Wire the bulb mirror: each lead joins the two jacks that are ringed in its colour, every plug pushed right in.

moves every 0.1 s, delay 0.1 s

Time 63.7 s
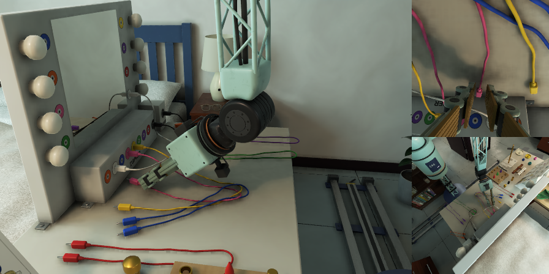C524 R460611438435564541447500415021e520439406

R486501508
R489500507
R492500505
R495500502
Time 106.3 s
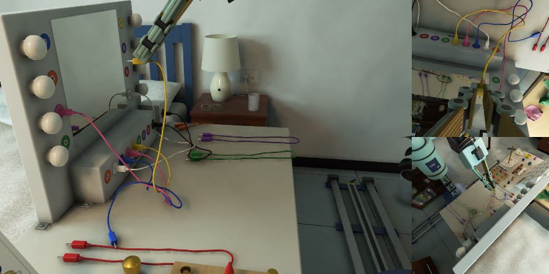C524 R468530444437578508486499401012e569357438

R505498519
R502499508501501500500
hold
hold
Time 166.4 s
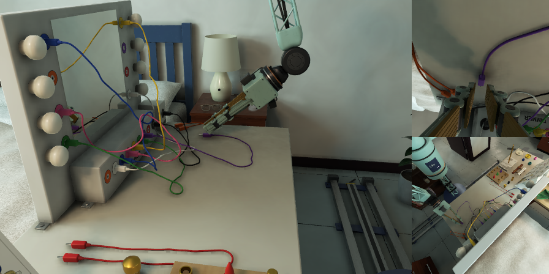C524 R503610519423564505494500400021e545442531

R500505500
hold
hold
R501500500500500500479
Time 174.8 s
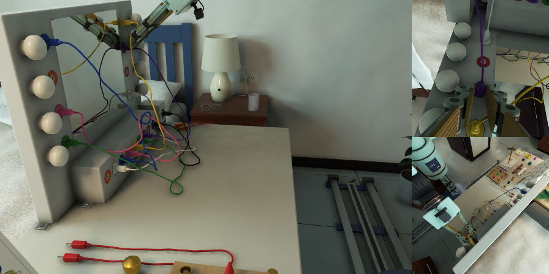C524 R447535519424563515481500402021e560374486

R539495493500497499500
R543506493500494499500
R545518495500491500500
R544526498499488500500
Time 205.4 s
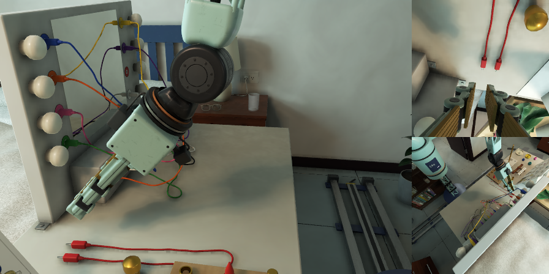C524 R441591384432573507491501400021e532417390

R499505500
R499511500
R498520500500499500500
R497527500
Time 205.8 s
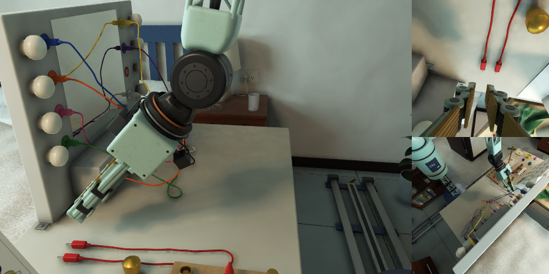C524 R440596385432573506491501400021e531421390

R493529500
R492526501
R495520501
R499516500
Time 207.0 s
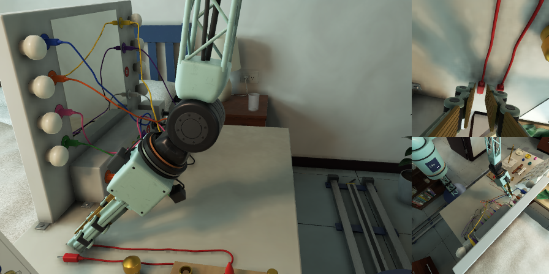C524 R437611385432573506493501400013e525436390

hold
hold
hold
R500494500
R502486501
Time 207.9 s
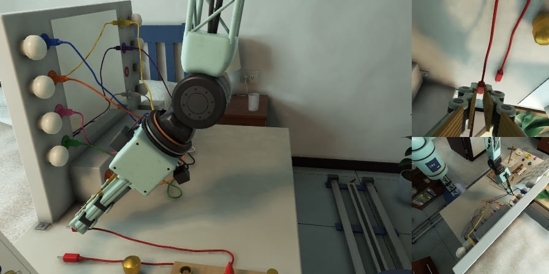C524 R441597385431572506492500400012e530422391

R537475508501502500500
R546481510
R550484511501502500500
R550485512
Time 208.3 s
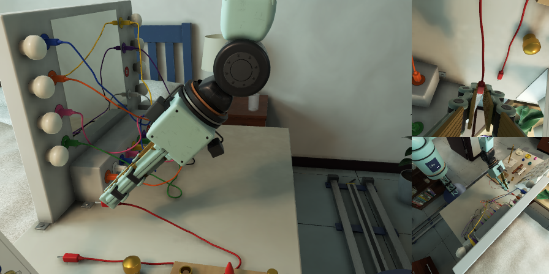C524 R463586390431572507490500400012e536410390

R550486513501503499500
R549486514
R548487518501502499500
R546488524501503499500
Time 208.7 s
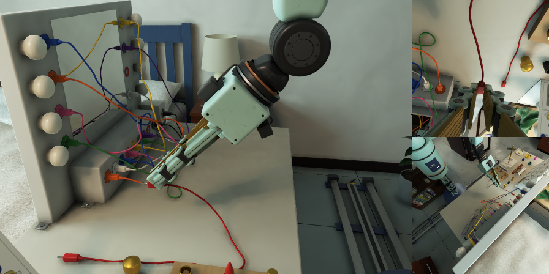C524 R482581396431572508489500401012e541402389

R542490532
R538493537
R532496543
R527498547500502499500
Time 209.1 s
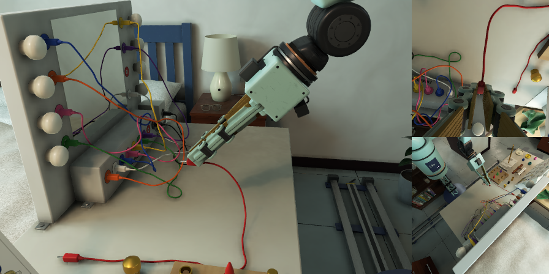C524 R499577411432572509487501401012e539399398

R521500550
R517501552501502500500
R514503553
R512504553501502500500
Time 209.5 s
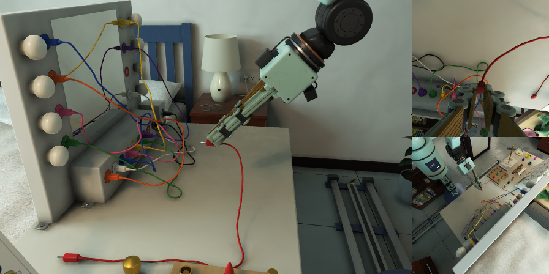C524 R507577433432573511485501401012e533402420

R512503554
R512502553500502500500
R511502553
R509504553
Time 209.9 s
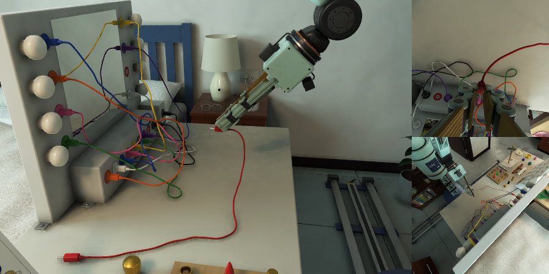C524 R512578456432573512483501402012e530405449

R502505553500501500500
R493506552500502500500
R481508546
R470510541
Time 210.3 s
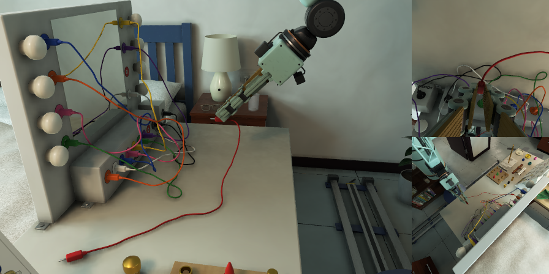C524 R510581479432572513481500402012e534406476

R460511533
R455510525
R453510519
R452511516
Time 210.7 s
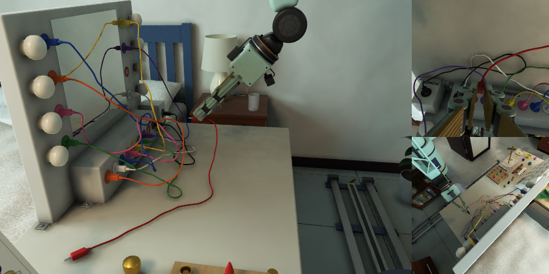C524 R488587492433573513481500402012e536407484

R453512515
R457514513
R465516509
R474517505
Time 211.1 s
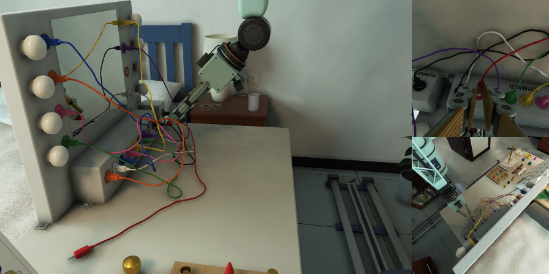C524 R472593498433573513481501402012e533413485

R482514502
R489512500
R495506499
hold
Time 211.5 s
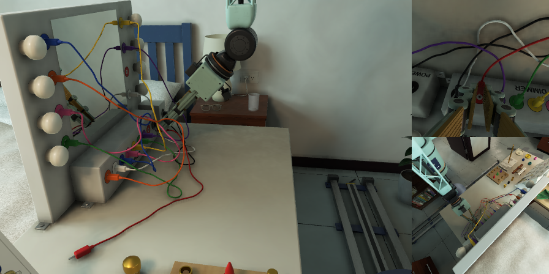C524 R466598499433573514481501402012e531418485

hold
hold
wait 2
R499501500
R497501500
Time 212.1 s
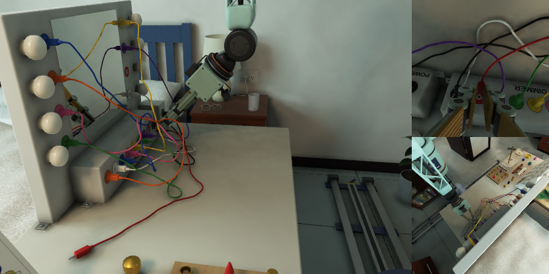C524 R466598499433573514481501402012e531418485

R495501500
R495500501
R495500501
R495500501
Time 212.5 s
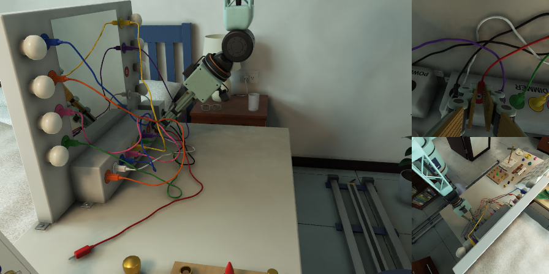C524 R464598499433573514481501402012e531419484

R495501501
R495500501
R495500500
R494500501
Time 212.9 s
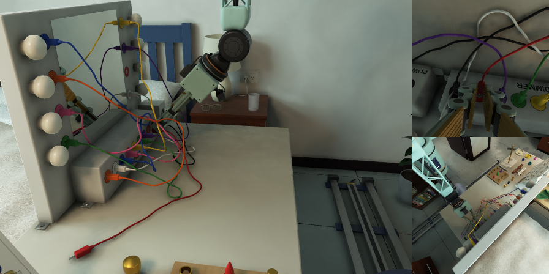C524 R462598499433573514481501402012e530419484

R493500501
R493500501
R493500501
R491500502
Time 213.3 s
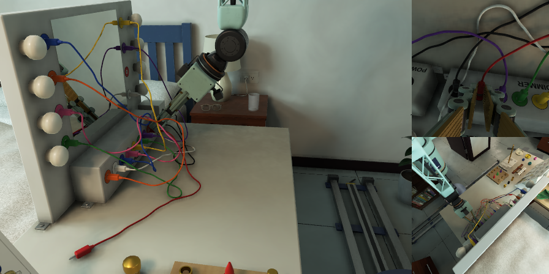C524 R461598500434573514481501402012e530419484

R490500502
R488500502
R488500502
hold
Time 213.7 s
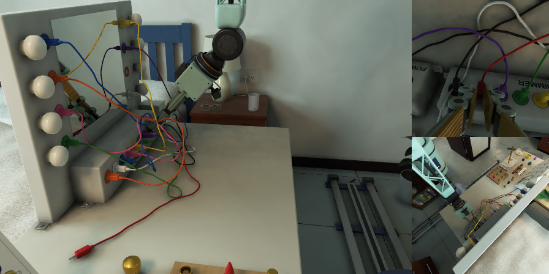C524 R459598500435575514481501402012e531418483

hold
R496500501
R499500500500499503510
R500500500500499503509
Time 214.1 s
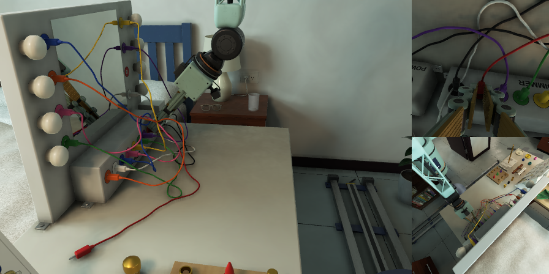C524 R459598500433573513481501402013e530419484

hold
hold
R501500500
R505495499
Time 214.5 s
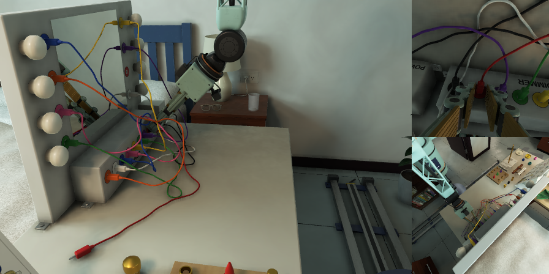C524 R459598500432572513482501402021e530420484

R511490498
R520482496
R527477494
R534472491500498499500
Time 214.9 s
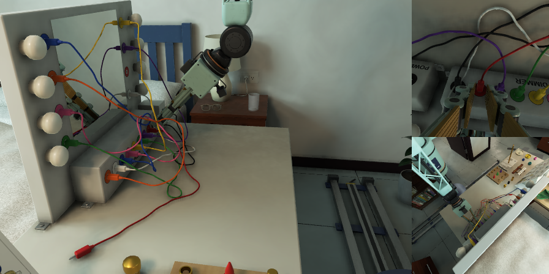C524 R466592499432572513481501402021e534412484

R539470489500496499500
R542469488500495500500
R543469486500494500500
R542470484499493499500
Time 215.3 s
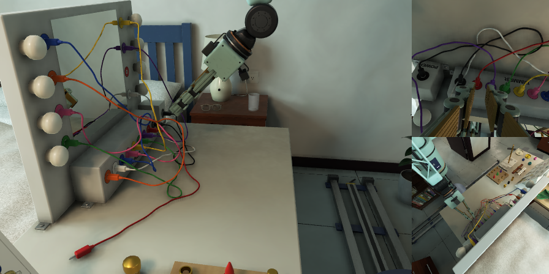C524 R483579493431572510487502401021e542398485

R540470480499492499500
R535473471499491500500
R528477461499489500500
R517482453499488499500
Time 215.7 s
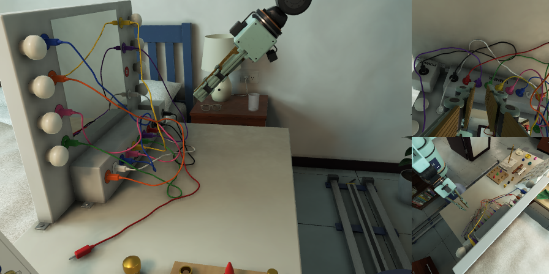C524 R500566483431572502498501400021e549386483

R508488447499488499500
R499494444499489499500
R493499444499489500500
R491500445499489500500
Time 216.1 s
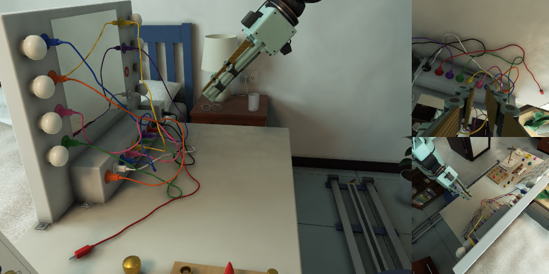C524 R502561460432573492514502401021e547383468

R491500445499489500500
R490500444499489500500
R489500445499490500500
R490500445499490500500
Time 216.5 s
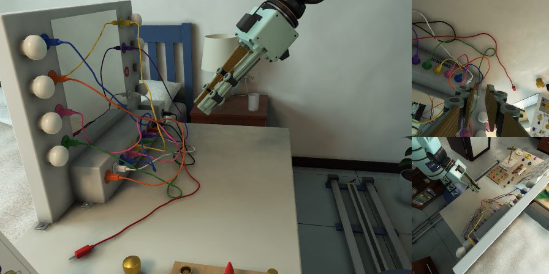C524 R498562435434573482529502404021e545382450

R490500445499489500500
R487502446499489500500
R483504447498489499500
R477508451498488500500
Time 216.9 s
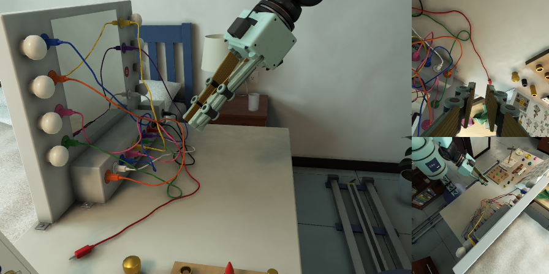C524 R492562411438573472543502410021e544383434

R471513456499488500500
R464518463499489500500
R460521470499489500500
R457525479499490501500
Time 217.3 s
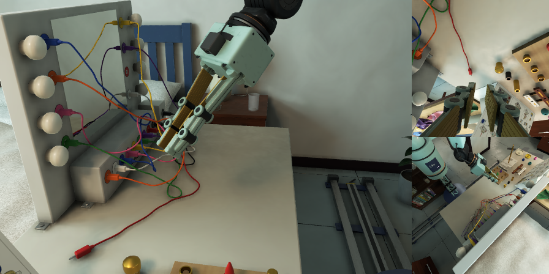C524 R479569393444574462557501418021e539391426

R454527486499492501500
R454528491499493501500
R454528494499494501500
R456528495499495501500
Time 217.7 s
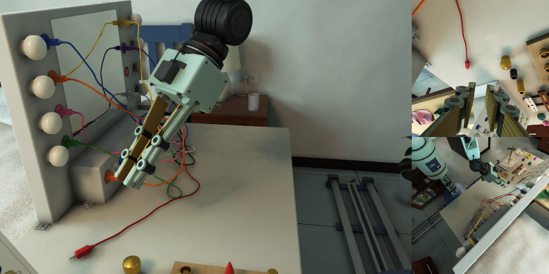C524 R459581387450574455567500426021e530406427

R460524496500497501500
R471517498500498501500
R482510499
R491505501
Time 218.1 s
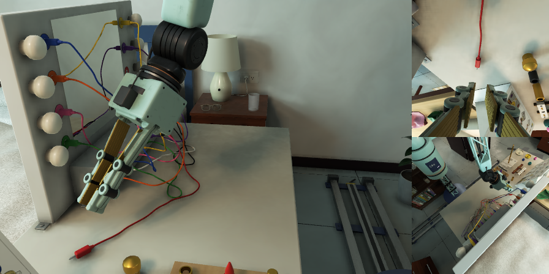C524 R444590384453574451571499430021e525417428

hold
hold
hold
R499505500
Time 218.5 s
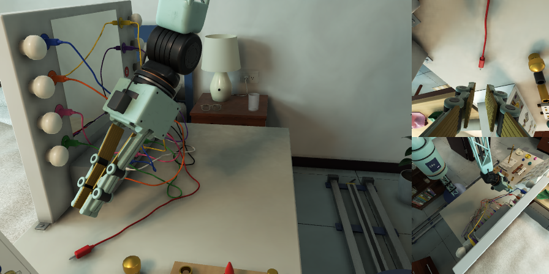C524 R443591385452573452571500429021e524418428

R498512500
R497521499
R496528499
R494529497
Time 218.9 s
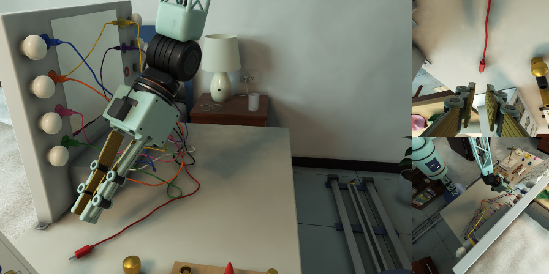C524 R442597384452573452571500429021e521426428

R494526495500500501500
R496520496
R498516498
R500512500
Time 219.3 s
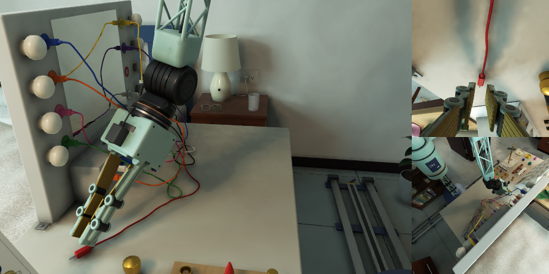C524 R440608383452573452571500430021e518435427

R500508500
R499504500
R500502500
hold
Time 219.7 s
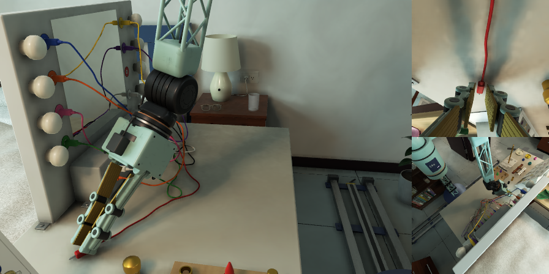C524 R440611383452573452571500430021e518438426

hold
hold
R500500501500500500479
hold
R500500500
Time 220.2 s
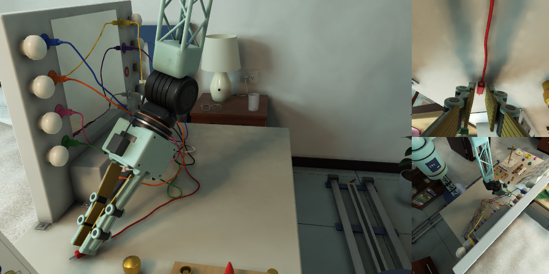C524 R440611383451573452571501429017e518438427

hold
hold
hold
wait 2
R501493500
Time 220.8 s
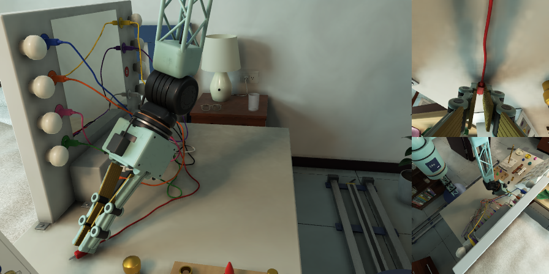C524 R440611383451573452571501429012e518438427

R503485500500502500500
R507474501500505500500
R510466501500507500500
R516463502501507500500
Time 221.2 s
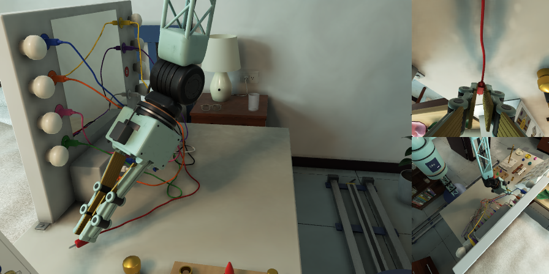C524 R442601383447572455566501425012e521427425

R523464504501508499500
R532466507500511499500
R540468511500514499500
R544471512500516499500
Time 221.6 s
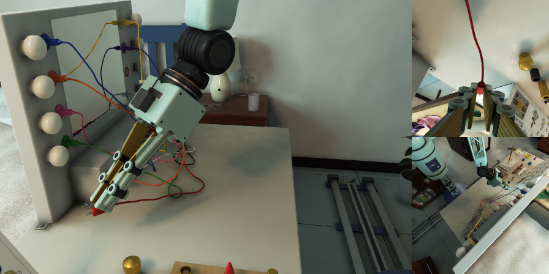C524 R456585387441572464552501415012e529409420

R543472513500518499500
R541473515501519499500
R541474518501519499500
R539475524501518500500
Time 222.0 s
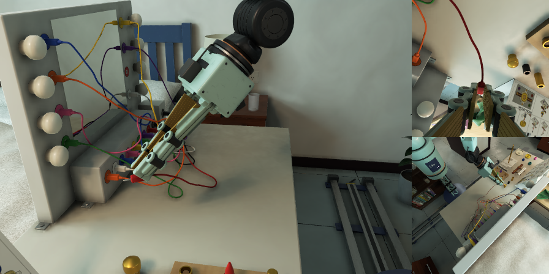C524 R475573393434572480528499404012e539394412

R537477530502517500500
R533480537502513499500
R529484542501508499500
R524488548500505499500
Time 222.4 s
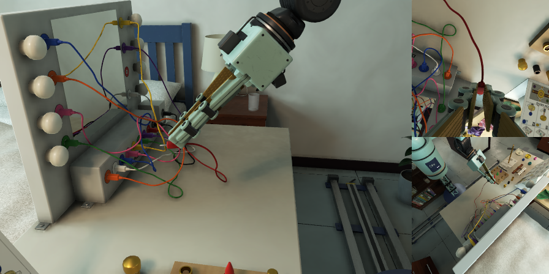C524 R490564409432573494510500400012e545384414

R519491551500505500500
R514494554501506500500
R511497554501506500500
R511497555501506500500
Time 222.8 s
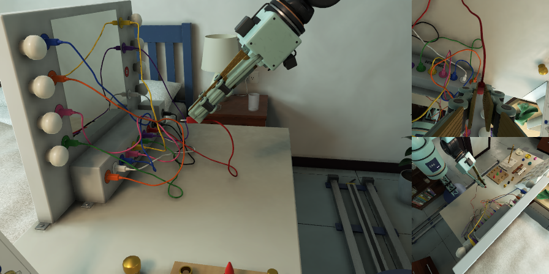C524 R497561432431573498502500400012e545382433

R510496555501507500500
R510497554501507500500
R510497554501507500500
R510497554500506500500
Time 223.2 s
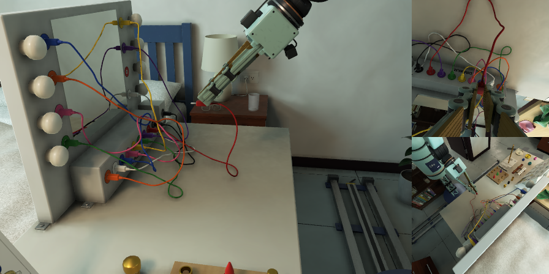C524 R502559459431573505492500400012e546381453

R510497554500506500500
R508497555501506500500
R503497554501506500500
R492497553501505500500
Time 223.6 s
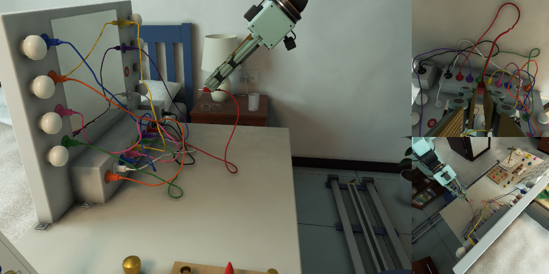C524 R505558480432572510485500401012e552379475

R481497549501504499500
R469497541
R460497534
R452497526
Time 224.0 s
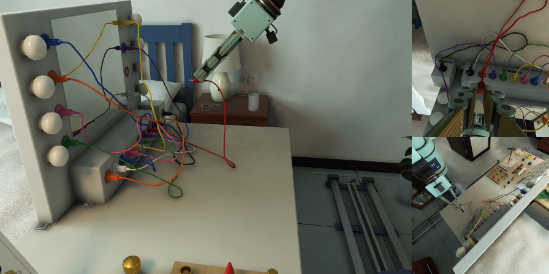C524 R492557499433573512483500402012e557377486

R449498519
R448498515
R448498515
R453498517
